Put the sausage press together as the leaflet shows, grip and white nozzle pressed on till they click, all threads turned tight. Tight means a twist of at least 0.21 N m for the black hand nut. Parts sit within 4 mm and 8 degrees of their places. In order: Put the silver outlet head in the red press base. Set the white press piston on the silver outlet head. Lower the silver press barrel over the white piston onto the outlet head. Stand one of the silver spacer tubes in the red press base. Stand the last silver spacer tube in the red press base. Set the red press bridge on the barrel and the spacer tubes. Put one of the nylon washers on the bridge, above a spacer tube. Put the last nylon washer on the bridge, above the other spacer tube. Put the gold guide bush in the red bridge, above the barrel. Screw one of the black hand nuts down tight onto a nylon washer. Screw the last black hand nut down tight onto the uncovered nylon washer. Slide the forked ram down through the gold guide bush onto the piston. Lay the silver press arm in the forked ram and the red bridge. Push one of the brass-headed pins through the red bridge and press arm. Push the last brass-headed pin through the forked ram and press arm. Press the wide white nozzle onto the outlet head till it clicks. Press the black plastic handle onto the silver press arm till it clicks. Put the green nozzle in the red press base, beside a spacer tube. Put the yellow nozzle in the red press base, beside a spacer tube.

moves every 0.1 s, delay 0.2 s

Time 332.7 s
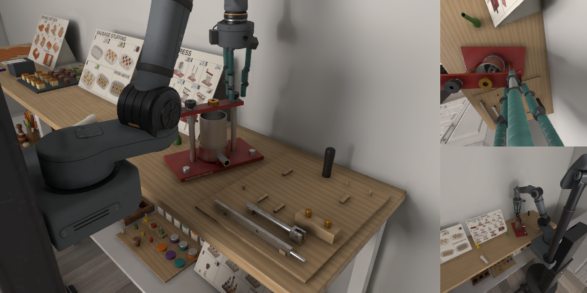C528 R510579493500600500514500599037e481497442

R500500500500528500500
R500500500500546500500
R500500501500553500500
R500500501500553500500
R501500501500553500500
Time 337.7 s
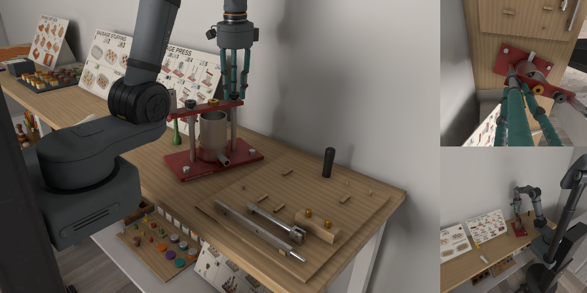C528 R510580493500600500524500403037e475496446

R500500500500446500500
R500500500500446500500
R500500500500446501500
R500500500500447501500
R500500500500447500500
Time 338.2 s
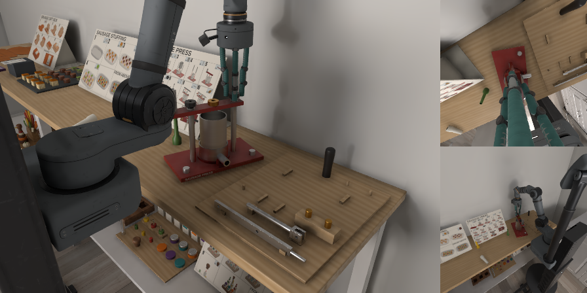C528 R510580493500600500596500471037e478496444

R500500500500446500500
R501500500500446500500
R501500500500446500500
R500500500500446501500
R500500500500447501500
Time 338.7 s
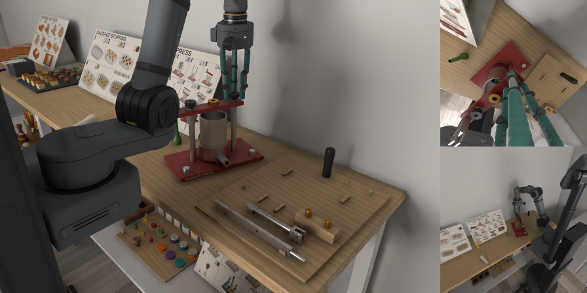C528 R511580493500600500575499567037e480497442

R500500500500446500500
R500500500500450500463
hold
R500500500500503500500
R500500500500529500500
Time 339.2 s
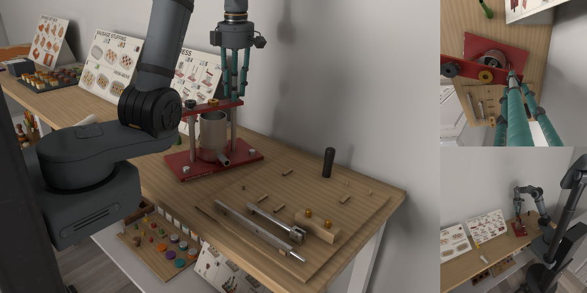C528 R510580493500600500500500600033e482498442

R501500500500546500500
R500500500500552500500
R500500500500552499500
R500500500500553500500
R500500500500553500500
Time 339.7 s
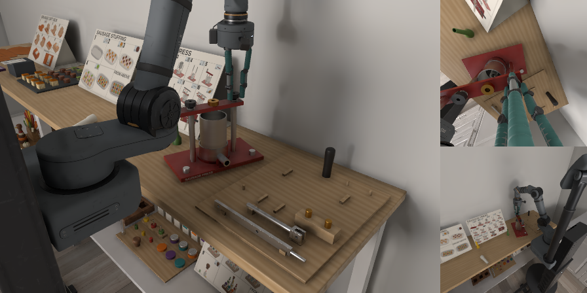C528 R510580492500600500570500571030e480497442

R500500500500554500500
R500500500500554500500
R500500501500553500500
R500500501500553500500
R500500501500553500500
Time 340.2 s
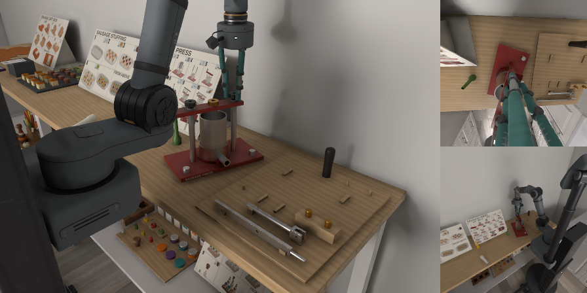C528 R510580492500600501598500478030e478496444

R501500501500552500500
R501500501500553500500
R501500501500553500500
R501500501500553500500
R501500501500553500500
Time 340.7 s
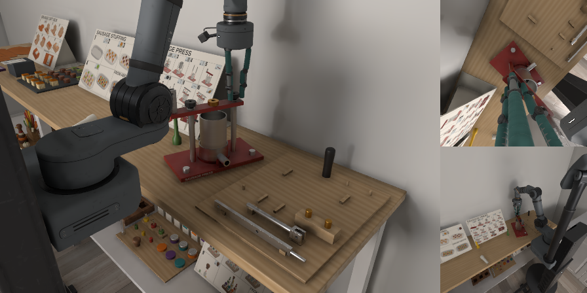C528 R510580492500600501534501406030e475496446

R501500501500553500500
R501499501500553501500
R501499501500553501500
R501499501500553500500
R501499501500553500500
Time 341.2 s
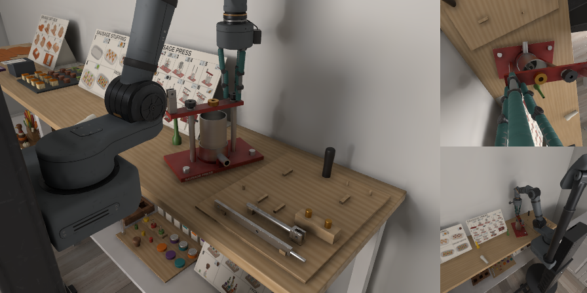C528 R510580492500600500438500421030e472496448

R501499500500553500500
R501499500500553500500
R501499500500553500500
R501499500500554500500
R501499500500554500500
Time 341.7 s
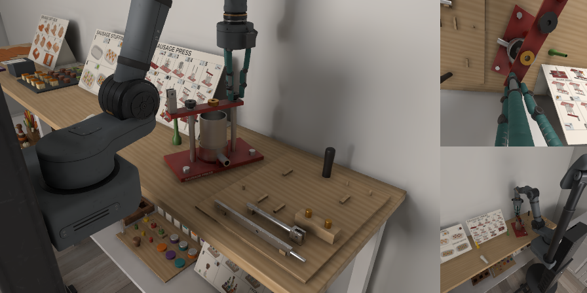C528 R510580493500600501402500520030e470496451

R501499500500552500500
R501499500500549500500
R501499500500531500500
hold
R500499500500501500500
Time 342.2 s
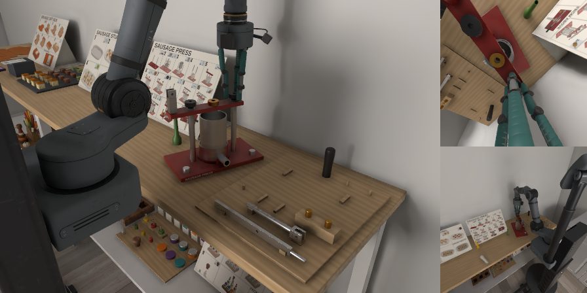C528 R510580493500600501443500582030e467497453

hold
R500499500500500500510
R500500500500500500507
R500500500500496500500
R500501500500478500500e505498496
R500501500500458500500
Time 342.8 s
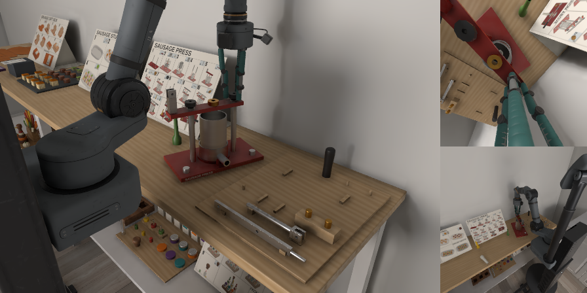C528 R511580493500600501444500583037e467497453

R501500499500450500500
R500500499500448501500
R499500500500448501500
R500500500500448500500
R500500500500449500500
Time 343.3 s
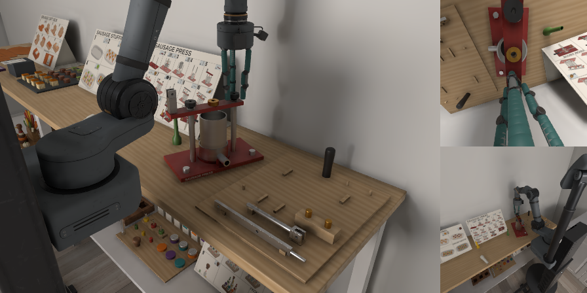C528 R511580493500600500401500516037e471496450

R500500500500449500500
R500500500501448500500
R500500500501448501500
R500500500500448501500
R500500500500448500500
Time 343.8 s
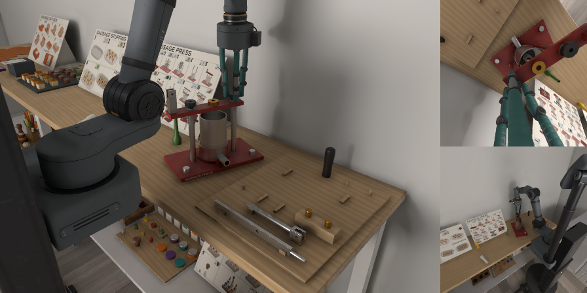C528 R510580493500600500440500420037e473496448

R500500500500448500500
R500499500500449500500
R500500500500449500500
R500500500500448501500
R500500500500448501500
